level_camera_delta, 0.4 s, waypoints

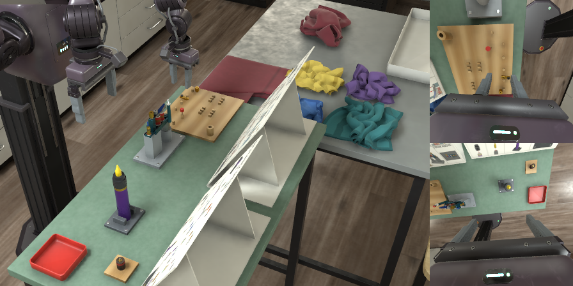R -269 719 1019, 0 100 0, -44 0 -90, 110. L -104 942 1456, 0 100 0, -85 0 53, 42. Base. Camera 1047, 0 63 77, 100 0 0

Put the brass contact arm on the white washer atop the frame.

R500500500500500500500 L506556546501503500500 B500500500
